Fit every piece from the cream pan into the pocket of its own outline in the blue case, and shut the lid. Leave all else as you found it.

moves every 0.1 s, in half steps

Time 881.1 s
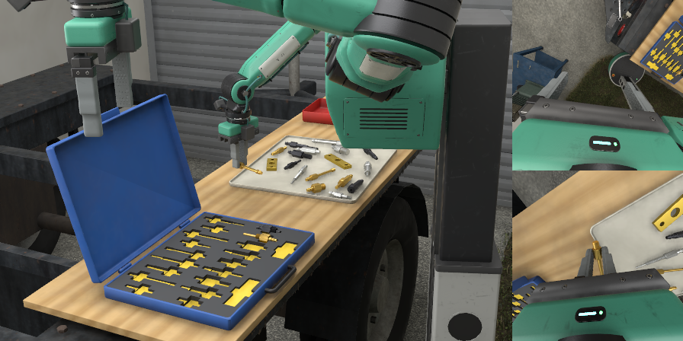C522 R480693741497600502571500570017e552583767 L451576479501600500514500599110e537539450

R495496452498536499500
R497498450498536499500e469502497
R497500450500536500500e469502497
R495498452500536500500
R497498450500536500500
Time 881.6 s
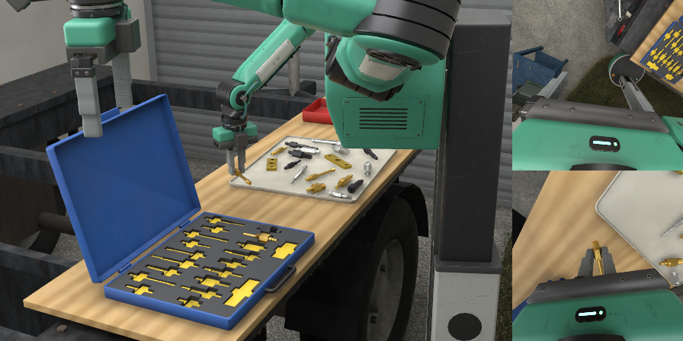C522 R479693729499600502590500545017e545584766 L450576479501600500514500599110e537539450

R498498451500536500500
R497498450500536500500
R497498450497536501500
R495498452497536501500
R495500452500538500500
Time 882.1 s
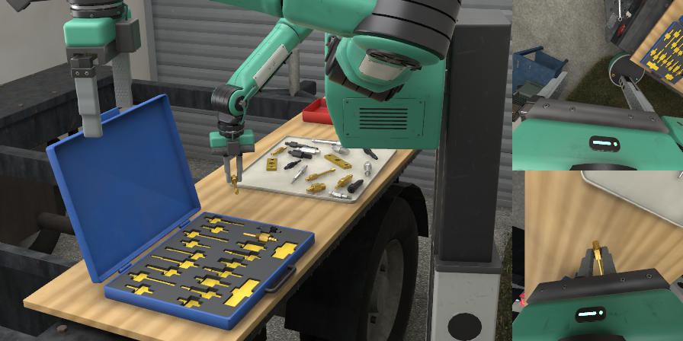C522 R477693714500600502600500508017e538588764 L451576479501600500514500599110e537539450

R494498451500538500500
R494498451500536500500
R495498452500536500500
R494498451499536502500e464514486
R494498453499536502500e462510485
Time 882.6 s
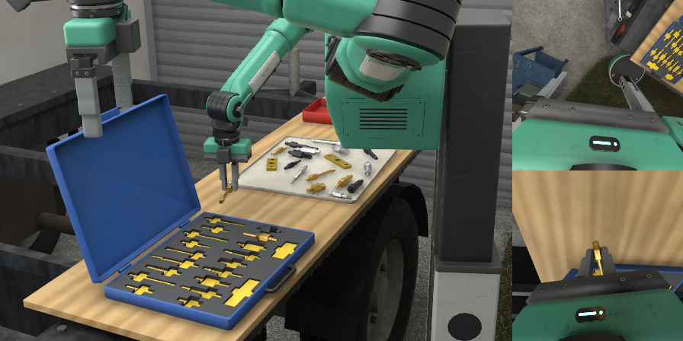C522 R475693701500600502597500476017e529592761 L451576479501600500514500599110e537539450

R493498452500536500500e463518483
R491498451500536500500e464522482
R493498452500536500500e467522481
R493498452499536502500e467518481
R491500451499536502500
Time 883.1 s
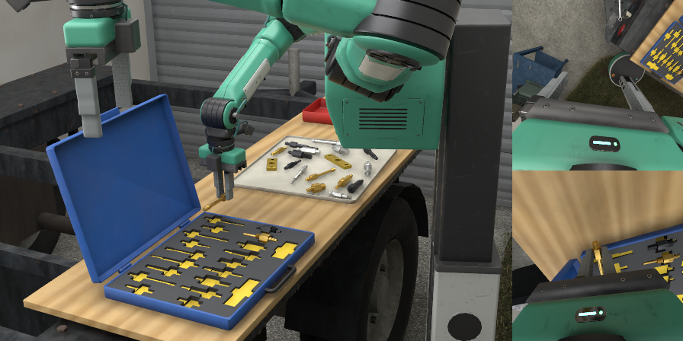C522 R472693686500600501581501441017e519597756 L450576479501600500514500599110e537539450

R492498454500536500500
R490498453500536500500
R490498453499536502500
R490498453499536502500
R490498453500536500500
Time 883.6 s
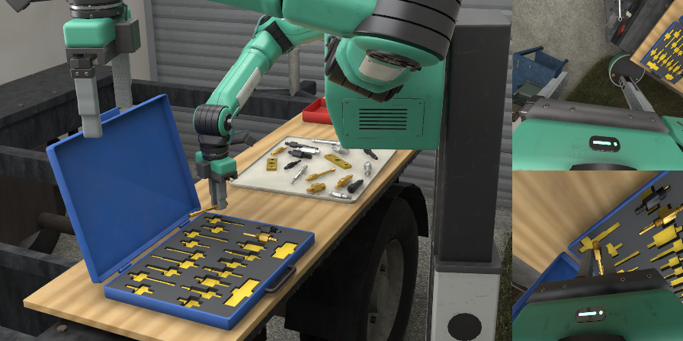C522 R469693673501600501556500417017e511604749 L450576479501600500514500599110e537539450

R490500453500536500500
R490498453499536502500
R490498453499538502500
R490498456500536500500e468520468
R490498453500536500500e468518468
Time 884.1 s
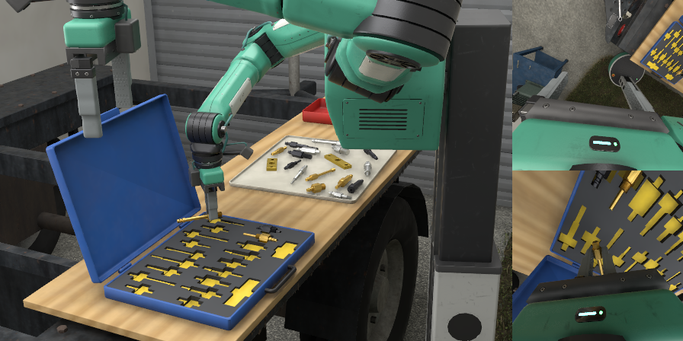C522 R465693659501600500523500403017e503611741 L451576479501600500514500599110e537539450

R490498453499536502500
R492500454499536502500
R490500453499536502500
R489498455502536501500
R490498453500536500500
